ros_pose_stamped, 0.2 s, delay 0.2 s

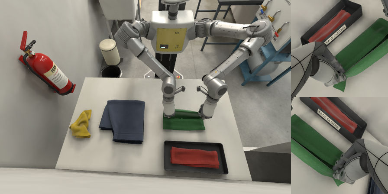R 686 -9 78, -24 0 -97, 97 8 -24, 0, tips 16 38 135, 25 55 136, 7 54 136, -11 52 131. L 685 190 78, -24 0 -97, -96 12 24, 0, tips 17 -40 135, 21 -57 136, 6 -54 135, -12 -52 131. Base. Camera 1043 -112 919, -48 -6 -87, -6 100 -4
right_pose: {position: {x: 0.6857, y: -0.0094, z: 0.0785}, orientation: {x: -0.672, y: -0.730, z: 0.083, w: 0.091}}
right_gripper: {position: 0.0000}
right_thumb: {thumb_x: 0.0165, thumb_y: 0.0385, thumb_z: 0.1352}
right_index: {index_x: 0.0247, index_y: 0.0545, index_z: 0.1358}
right_middle: {middle_x: 0.0067, middle_y: 0.0544, middle_z: 0.1356}
right_ring: {ring_x: -0.0111, ring_y: 0.0516, ring_z: 0.1314}
left_pose: {position: {x: 0.6849, y: 0.1900, z: 0.0777}, orientation: {x: 0.658, y: -0.743, z: -0.079, w: 0.092}}
left_gripper: {position: 0.0000}
left_thumb: {thumb_x: 0.0168, thumb_y: -0.0403, thumb_z: 0.1350}
left_index: {index_x: 0.0209, index_y: -0.0572, index_z: 0.1364}
left_middle: {middle_x: 0.0062, middle_y: -0.0544, middle_z: 0.1354}
left_ring: {ring_x: -0.0117, ring_y: -0.0518, ring_z: 0.1309}
base: {forward: 0.0000, left: 0.0000, turn_left: 0.000}

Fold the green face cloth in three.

right_pose: {position: {x: 0.7185, y: -0.0095, z: 0.0712}, orientation: {x: -0.660, y: -0.722, z: 0.138, w: 0.153}}
right_thumb: {thumb_x: 0.0195, thumb_y: 0.0665, thumb_z: 0.1242}
right_index: {index_x: 0.0211, index_y: 0.0387, index_z: 0.1292}
right_middle: {middle_x: 0.0057, middle_y: 0.0470, middle_z: 0.1319}
right_ring: {ring_x: -0.0111, ring_y: 0.0524, ring_z: 0.1314}
left_pose: {position: {x: 0.7174, y: 0.1905, z: 0.0715}, orientation: {x: 0.649, y: -0.732, z: -0.138, w: 0.154}}
left_thumb: {thumb_x: 0.0193, thumb_y: -0.0663, thumb_z: 0.1245}
left_index: {index_x: 0.0210, index_y: -0.0393, index_z: 0.1290}
left_middle: {middle_x: 0.0057, middle_y: -0.0477, middle_z: 0.1319}
left_ring: {ring_x: -0.0117, ring_y: -0.0522, ring_z: 0.1309}
base: {forward: -0.0002, left: 0.0000, turn_left: 0.000}
